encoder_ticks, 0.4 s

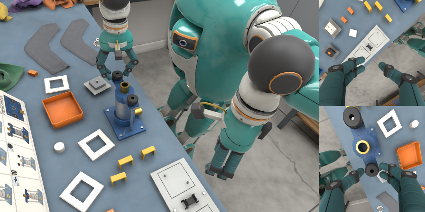R joints 121 34 -86 102 106 -79 104, 389 45 175, -1 0 -100, 97 -22 -1, 34, tips 0 -26 145, 12 25 146, -12 25 147. L joints 6 93 36 120 -75 110 -100, 315 424 242, 0 0 -100, -72 -70 0, 30, tips 0 24 145, 12 -24 147, -12 -24 147. Torso joints 448. Base. Camera 560 542 629, -38 -55 -75, -88 45 12
3425,2438,1074,3208,3255,1148,3230,34,0,-26,145,12,25,146,-12,25,147,2118,3101,2454,3416,1199,3303,911,30,0,24,145,12,-24,147,-12,-24,147,448,0,0,2048

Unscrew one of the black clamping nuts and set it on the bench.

3470,2436,1015,3204,3293,1200,3801,26,0,-22,145,12,21,146,-12,20,146,2117,3102,2449,3415,1197,3299,910,31,0,25,145,12,-24,146,-12,-24,146,450,0,0,2048
